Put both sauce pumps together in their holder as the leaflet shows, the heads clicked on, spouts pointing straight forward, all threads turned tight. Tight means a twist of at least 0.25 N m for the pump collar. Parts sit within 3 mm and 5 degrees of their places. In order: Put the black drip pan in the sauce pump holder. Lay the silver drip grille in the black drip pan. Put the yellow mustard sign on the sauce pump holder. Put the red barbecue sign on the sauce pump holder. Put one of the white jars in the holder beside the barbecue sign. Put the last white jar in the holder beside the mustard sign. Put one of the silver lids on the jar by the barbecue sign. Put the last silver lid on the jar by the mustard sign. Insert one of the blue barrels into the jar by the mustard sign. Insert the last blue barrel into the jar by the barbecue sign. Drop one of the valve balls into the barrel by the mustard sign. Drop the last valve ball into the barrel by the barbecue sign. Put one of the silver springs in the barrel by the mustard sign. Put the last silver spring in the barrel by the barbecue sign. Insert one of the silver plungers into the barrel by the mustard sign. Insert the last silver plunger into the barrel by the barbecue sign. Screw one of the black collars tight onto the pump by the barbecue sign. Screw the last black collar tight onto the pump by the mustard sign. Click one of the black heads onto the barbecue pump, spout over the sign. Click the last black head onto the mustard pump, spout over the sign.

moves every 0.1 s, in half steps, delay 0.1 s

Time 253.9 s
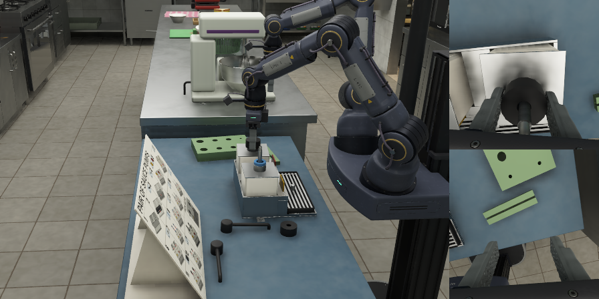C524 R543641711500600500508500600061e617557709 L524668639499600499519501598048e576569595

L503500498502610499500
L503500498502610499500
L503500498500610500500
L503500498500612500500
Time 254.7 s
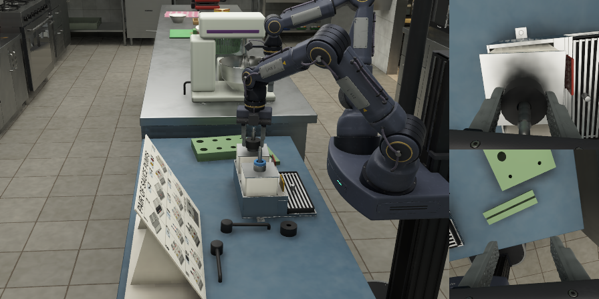C524 R543641710500600500508500600061e617557709 L525668639499600500598501481048e568574583

L502500499500608500500
L502500499500608500500
L502500499500610500500
L502500499500608500500
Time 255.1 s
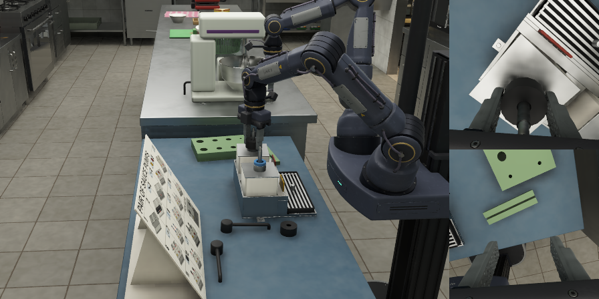C524 R543641710500600500508500600061e617557709 L525668639500600501555501417048e564578578

L502500499500612500500
L502500499500610500500
L502500499500602500500
L502500499501566502500
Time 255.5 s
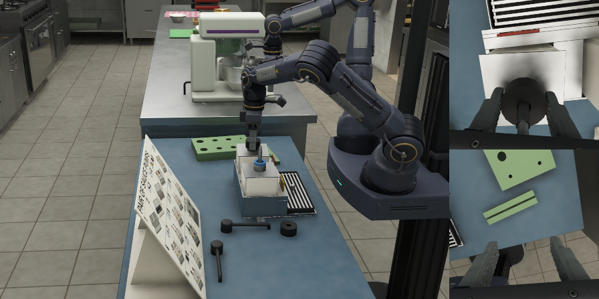C524 R543641710500600500508500600061e617557709 L525668639501600500480501402048e560582574

hold
hold
hold
L502498499500500500510
hold
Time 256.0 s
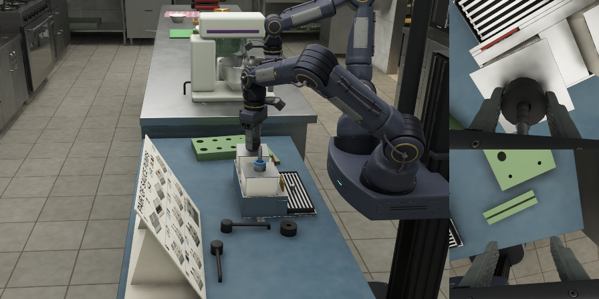C524 R543641710500600500508500600061e617557709 L525669638501600500453501412048e559584573

hold
hold
hold
hold
L502500499500476500500
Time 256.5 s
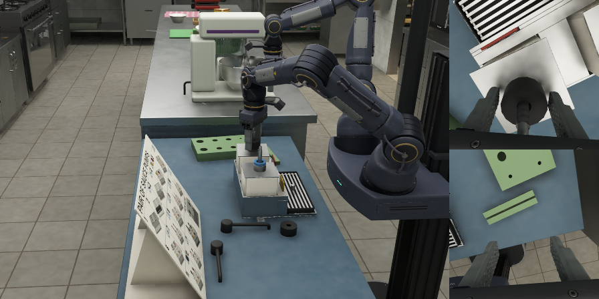C524 R543641710500600500508500600061e617557709 L525668639501600500452501412058e559584573

L502500499500434500500
L502498499500402500500
L503498498500390500500
L503498498500390500500
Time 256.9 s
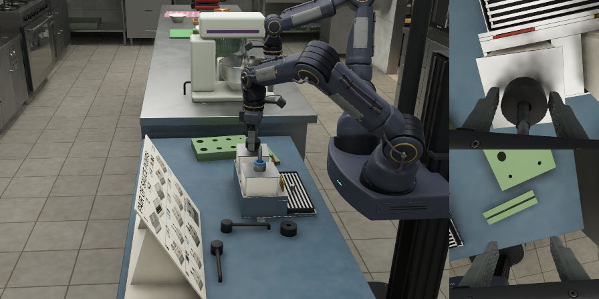C524 R543641710500600500508500600061e617557709 L524669639501600501491501400058e561582575

L501498497500390500500
L501498497500390500500
L502498499500390500500
L502498499500388500500
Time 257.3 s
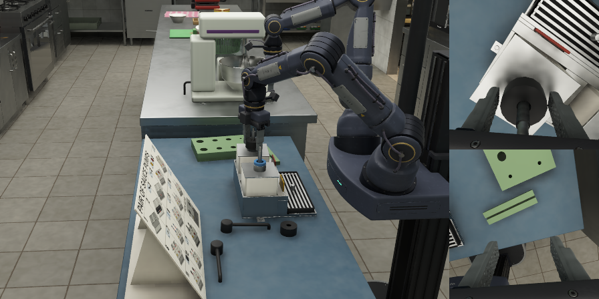C524 R543641710500600500508500600061e617557709 L524669638500600501564501423058e565577579

L502500499500388500500
L502500499499388498500
L503498498499388498500
L502498499500388500500
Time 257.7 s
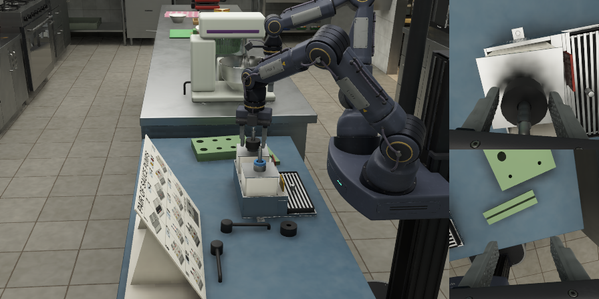C524 R543641710500600500508500600061e617557709 L525669639500600501600500491058e569573584

L502498499500388500500
L501498497500388500500
L501498497500390500500
L503498498500392500500
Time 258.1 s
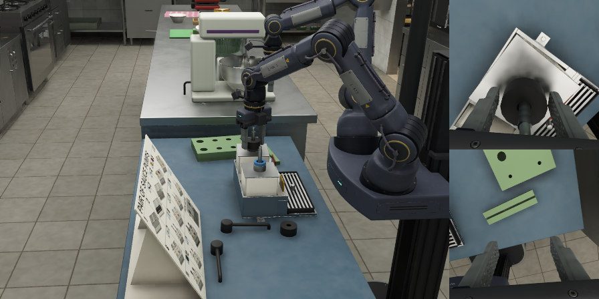C524 R543641710500600500508500600061e617557709 L524669639500600501575500566058e573571590

L503498498500388500500
L503498498500390500500
L502500499500388500500
L502500499500390500500
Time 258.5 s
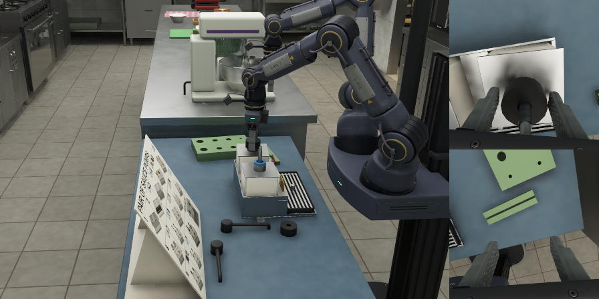C524 R543641710500600500508500600061e617557709 L525668639500600500506500600058e577569597

L501498497500390500500
L502498496500390500500
L503498498500390500500
L503500498500390500500
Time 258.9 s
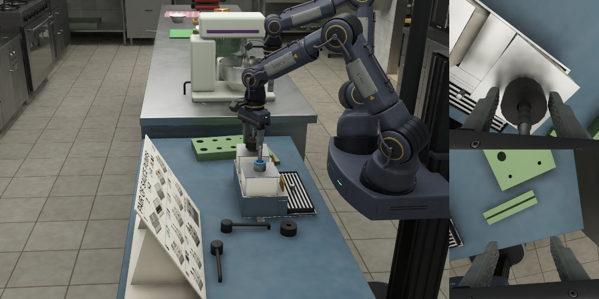C524 R543641710500600500508500600061e617557709 L524668638500600500433500574058e581568604

L502498499500390500500
L502498499500390500500
L502498499500390500500
L502500499500388500500
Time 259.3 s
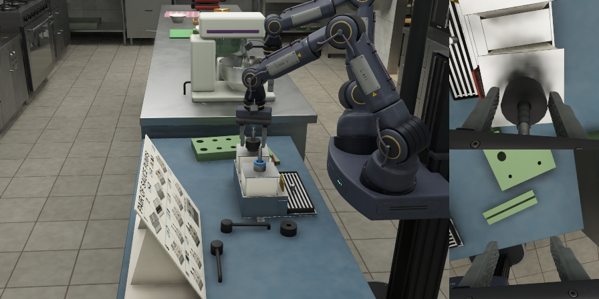C524 R543641710500600500508500600061e617557709 L525669639500600500400500505058e585568611

L502500499500388500500
L503498498501388502500
L502498496500392500500e523516547
L501498497500414500500e523520551
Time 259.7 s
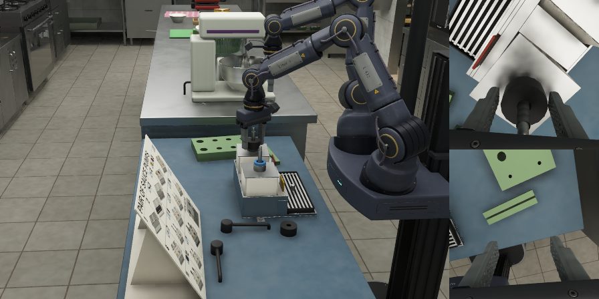C524 R543641711500600500508500600061e617557709 L525669639500600500427501431058e589570619

L500500500500456500500
hold
L502498496500500500500
hold
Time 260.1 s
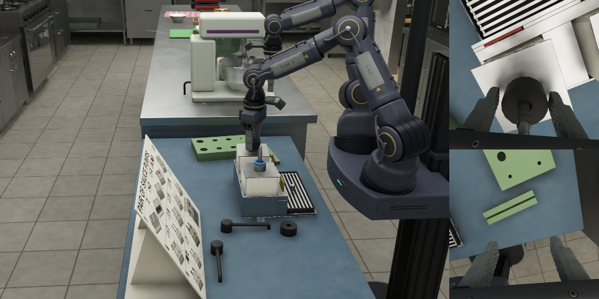C524 R543641711500600500508500600061e617556709 L524669639501600501459501409058e592573626

L503498498500500500477
hold
hold
hold
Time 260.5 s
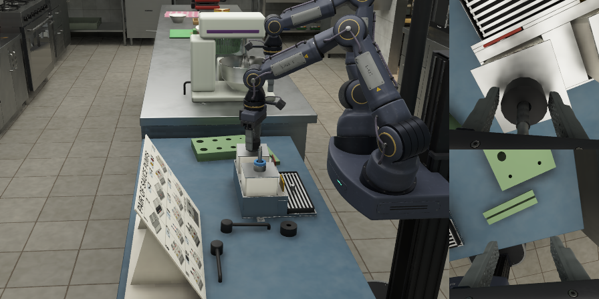C524 R543641710500600500508500600061e617556709 L525669639501600500459501409054e592573626

hold
hold
L502500499501524502500
L502500499501566502500
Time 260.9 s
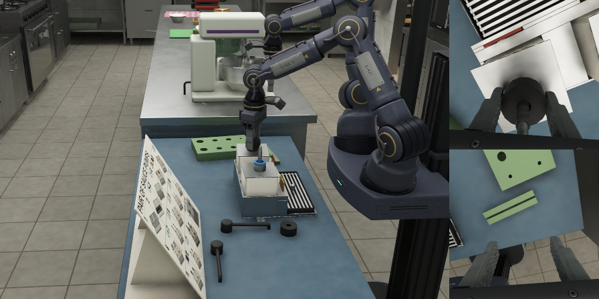C524 R543641711500600500508500600061e617556709 L525669638501600500454501411048e592572625

L502500499501596502500
L502500499501608502500
L502500499501610502500
L502500499501608502500
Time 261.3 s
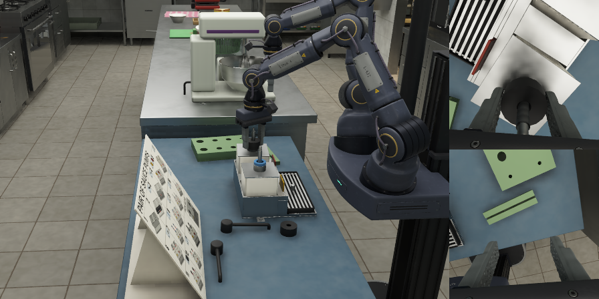C524 R543641710500600500508500600061e617556709 L525669638501600500410501456048e589570619

L502500499501608502500
L502500499501612502500
L502500499501612502500
L502500499503612501500
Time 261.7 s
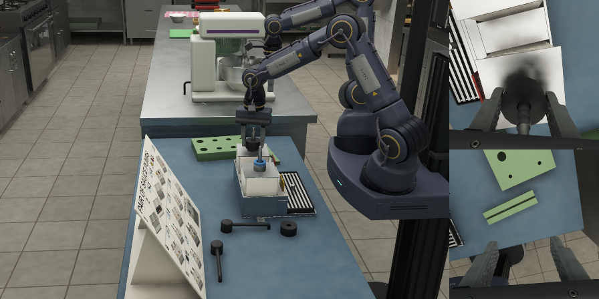C524 R543641710500600500508500600061e617556709 L525669638500600499405501532048e585568612

L502500499503610501500
L502500499503610501500
L502500499503608501500
L502500499503608501500
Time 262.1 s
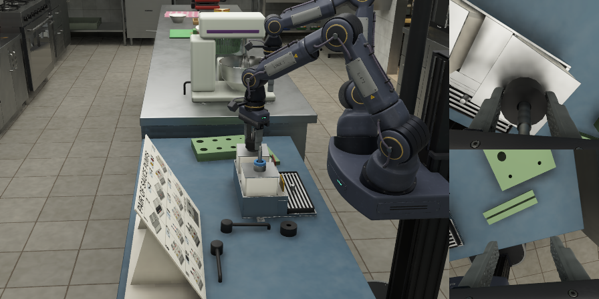C524 R543641711500600500508500600061e617556709 L524669638500600499456501590048e581568604

L502500499502608499500
L502500499502608499500
L503500498502608499500
L503500498502608499500
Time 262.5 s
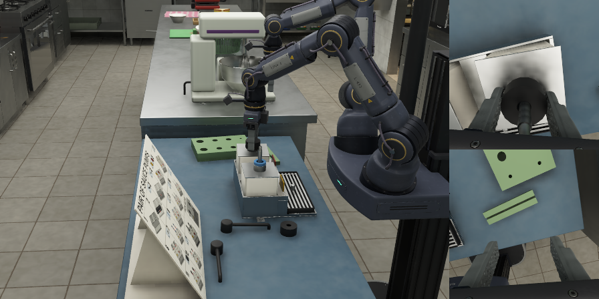C524 R543641710500600500508500600061e617556709 L524669639500600499532501595048e577569597

L503500498502610499500
L503500498502610499500
L503500498502610499500
L503500498502608499500
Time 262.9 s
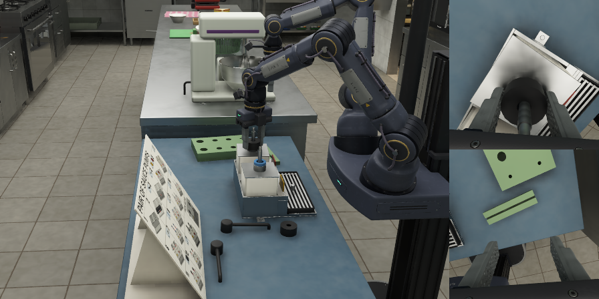C524 R543641711500600500508500600061e617556709 L524669639499600500590501544048e573570591

L503500498500610500500
L502500499500612500500
L502500499500610500500
L502500499500610500500
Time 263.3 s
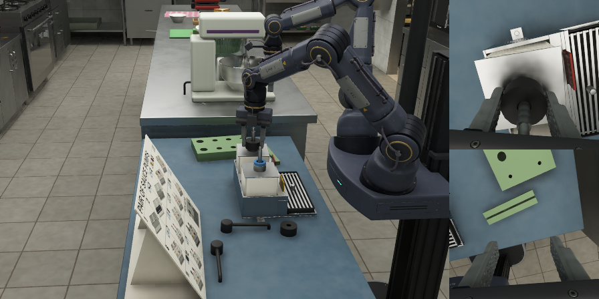C524 R543641710500600500508500600061e617556709 L525669639499600500595501467048e569573585

L502500499500608500500
L502500499500610500500
L502500499500608500500
L502500499500610500500
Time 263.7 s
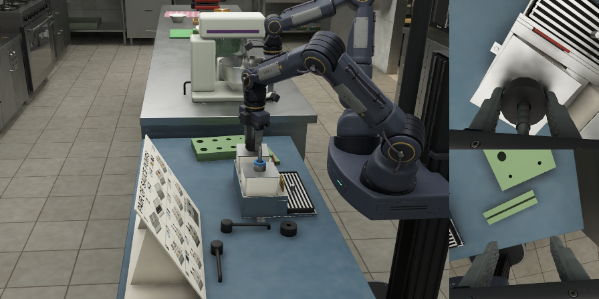C524 R543641710500600500508500600061e617556709 L525669639500600501545501411048e565577579

L502500499500612500500
L502500499500612500500
L502500499500588500500
L502500499500544500500
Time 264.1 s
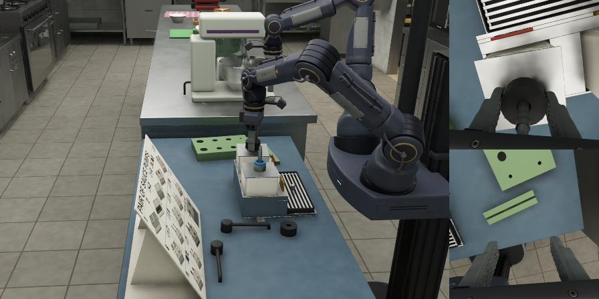C524 R543641710500600500508500600061e617556709 L525669638501600501470501405048e561582575

hold
hold
L502500499501500502500
L502500499501494502512
hold
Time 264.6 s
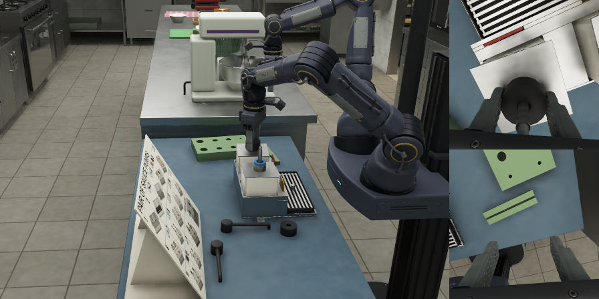C524 R543641710500600500508500600061e617556709 L524669639501600500461501408048e560583574

hold
hold
hold
hold
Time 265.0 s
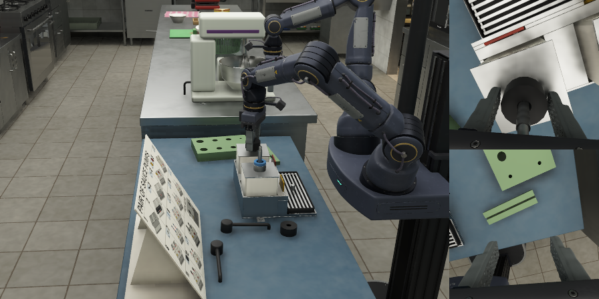C524 R543641710500600500508500600061e617556709 L524669639500600500463501407060e560582574

hold
hold
L503498498500454500500
L503498498500410500500
L502498499500388500500
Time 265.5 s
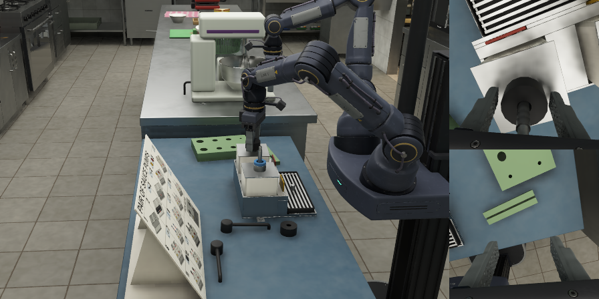C524 R543641710500600500508500600061e617556709 L524669639500600501474501404060e561582575

L502498499500388500500
L501498497500390500500
L501500497500388500500
L502498499500388500500
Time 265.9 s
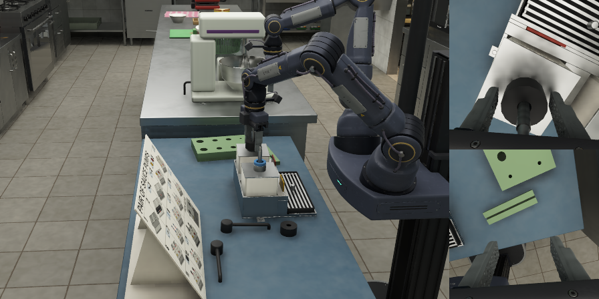C524 R543641710500600500508500600061e617556709 L524669639500600501551501414060e565577579

L502498499500388500500
L503498498500388500500
L502500499500390500500
L502498499500390500500
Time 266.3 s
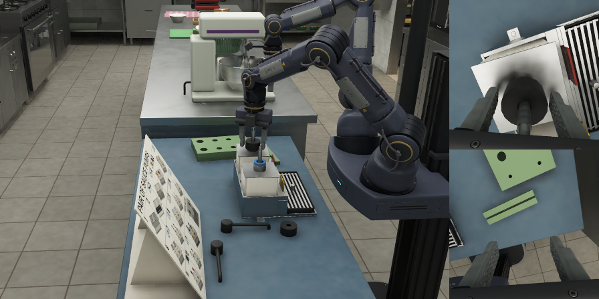C524 R543641710500600500508500600061e617556709 L524669638500600500598500478060e569573585

L502498499500388500500
L502498499500388500500
L502494496500394500500
L502470496500432500500
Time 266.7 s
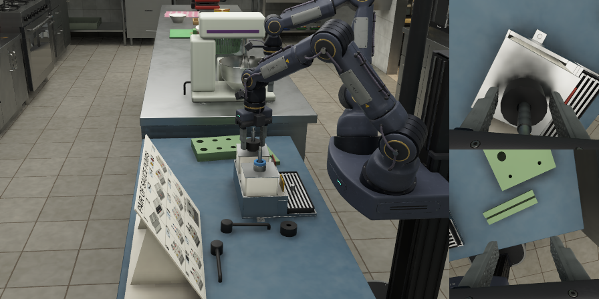C524 R543641710500600500508500600061e617556709 L524669639500600500584500554060e573571591

L509444499500472500500
L540438502
L572446497500498500503
L580470466500490500500
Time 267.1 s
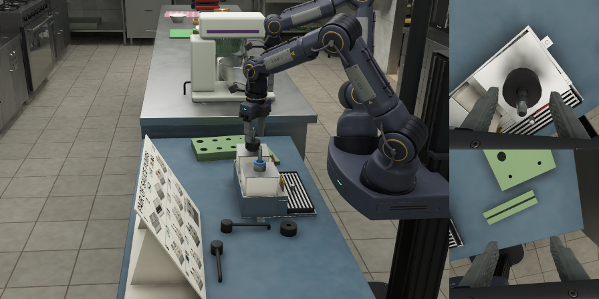C524 R543641710500600500508500600061e617556709 L527661639500600500563500577060e579566591

L569488429500478500504
L546504398502468499500
L529508388502464499500
L519510384499464498500
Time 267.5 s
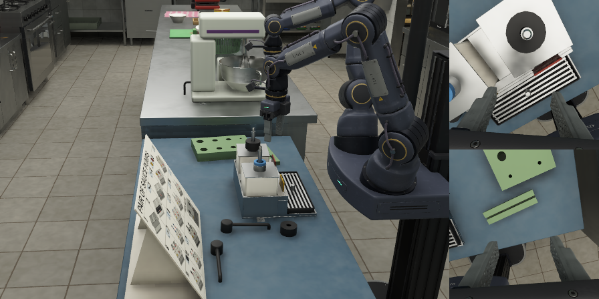C524 R543641710500600500508500600061e617556709 L541657627499600500552500585064e591559580

L518510385499466498504
L518512382500464500500
L518512385498464501500
L516512386497464499500
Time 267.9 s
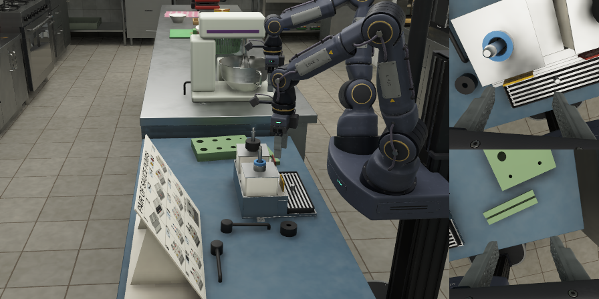C524 R543641710500600500508500600061e617556709 L544660603500600501529499596068e599556569

L517514388499466498503
L516524393500468500500
L514536403498470501500
L512554426498476501500
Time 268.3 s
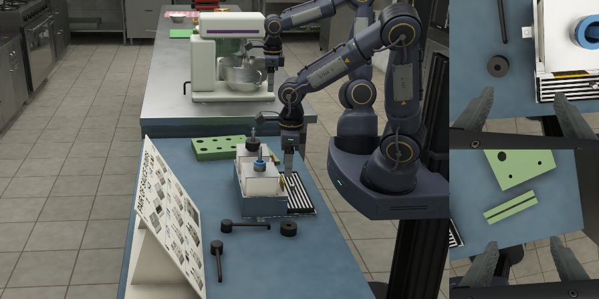C524 R543641710500600500508500600061e617556709 L547663580500600501504499600071e605556560

L509568448500484500500
L506576471500492500500e442516516
L503576486e435520520
L502574496e431524518
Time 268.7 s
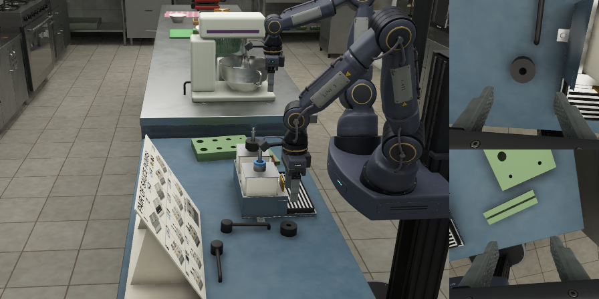C524 R543641710500600500508500600061e617557709 L549677568500600501491499600071e599558560

L502572499e432528510
L503566501e436530510
L503554501e447528508
L503530501e470516504
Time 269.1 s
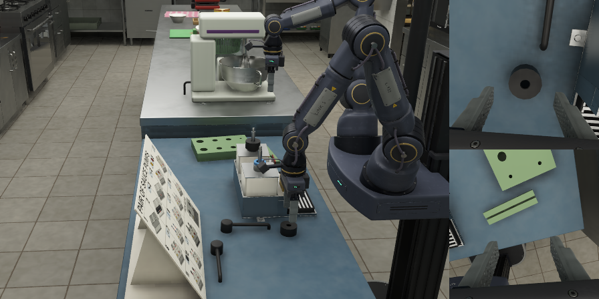C524 R543641710500600500508500600061e617557709 L549692568500600500491500600071e585564563

Le489508502
hold
L500498500500498500500
hold
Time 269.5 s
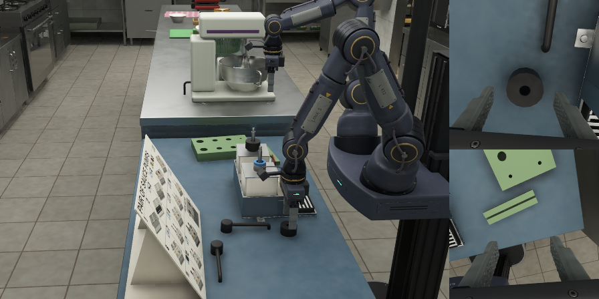C524 R543641710500600500508500600061e617557709 L549696568500600500491500600071e581566564

hold
hold
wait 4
L500516500
L500536500498502501500
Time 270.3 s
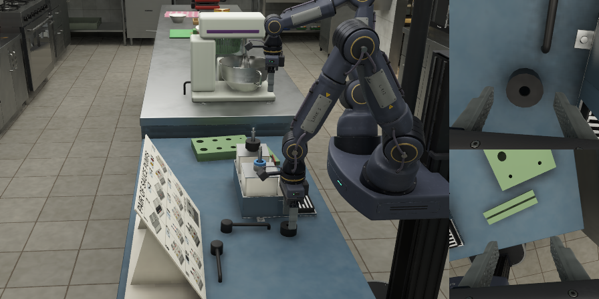C524 R543641710500600500508500600061e617556709 L549696568500600500490500600071e581566564

L501544502
L503538501
L502524499
L502508499
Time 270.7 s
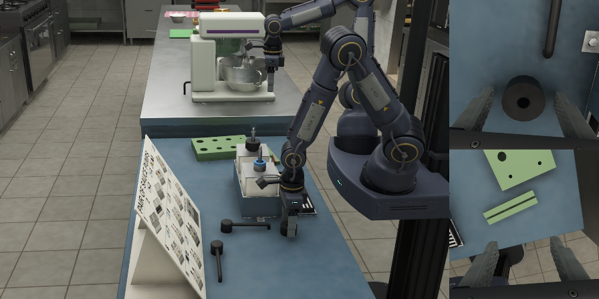C524 R543641710500600500508500600061e617556709 L548704568500600499491501600071e573571566

hold
L503498501500500500464
hold
hold
hold
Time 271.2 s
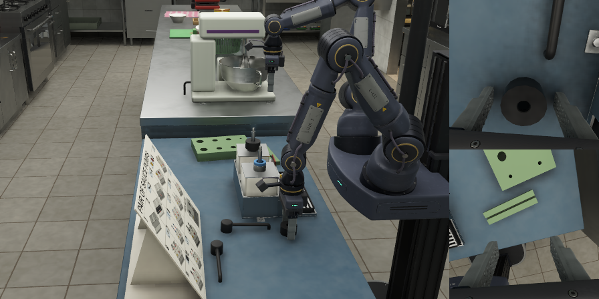C524 R543641710500600500508500600061e617556709 L548705568500600499491501600071e572572566

hold
hold
hold
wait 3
L502472499
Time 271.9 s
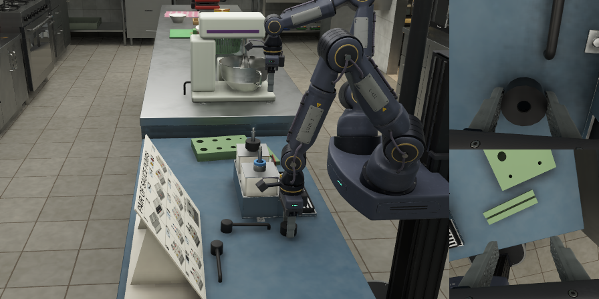C524 R543641710500600500508500600061e617556709 L548705568500600499491501600048e572572566

L500442500
L501418502
L501406502
L496404509
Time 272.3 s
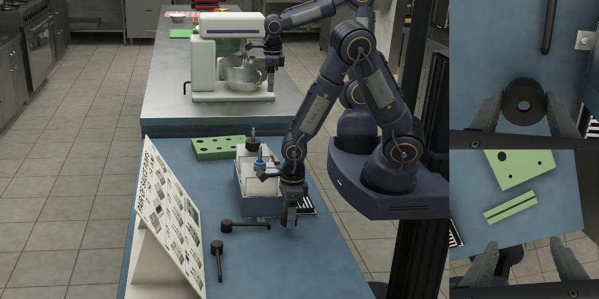C524 R543641710500600500508500600061e617556709 L548695568500600499491501600048e581565565

L488402519
L482406532
L474406543
L469414553
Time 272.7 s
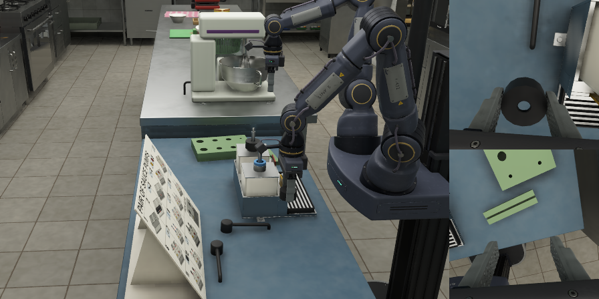C524 R543641710500600500508500600061e617556709 L546675572500600499491501600048e598558563

L464418561
L462420565
L462422565
L461424567
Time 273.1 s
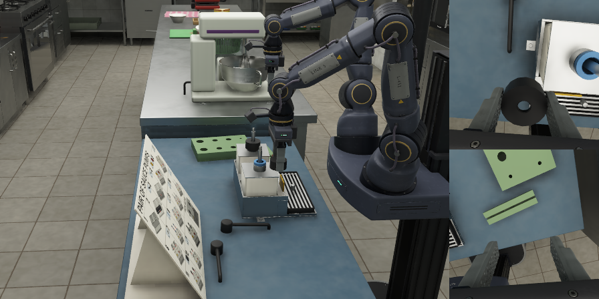C524 R543641710500600500508500600061e617556709 L539657584500600499491501600048e602556565

L461426567
L465452563
L469480553
L482514532
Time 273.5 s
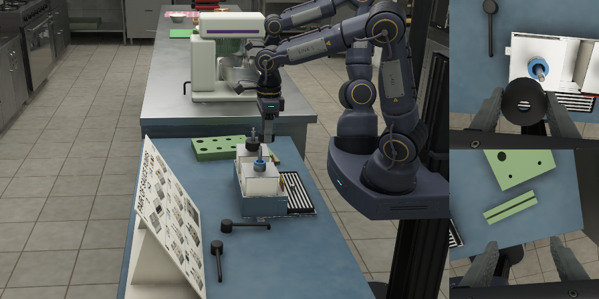C524 R543641710500600500508500600061e617556709 L531644597500600499491501600048e599556571

L493534511501494502500
L502530499501456502500
L503512498500416500500
L502500499500392500500
